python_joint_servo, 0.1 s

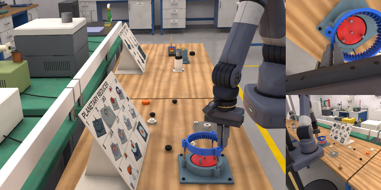R joints -49 43 103 0 34 -13, 318 296 119, 0 0 -100, 88 -47 0, 5. Torso joints 595. Base. Camera 526 1256 655, 4 -93 -36, -100 -3 -3
arm.servo_j([-0.850, 0.748, 1.791, 0.006, 0.602, -0.235])
arm.gripper.move(0.005)
torso.move(0.595)
base.move(0.000, 0.000, 0.000)

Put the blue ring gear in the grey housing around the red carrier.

arm.servo_j([-0.848, 0.753, 1.798, 0.002, 0.590, -0.233])
arm.gripper.move(0.000)
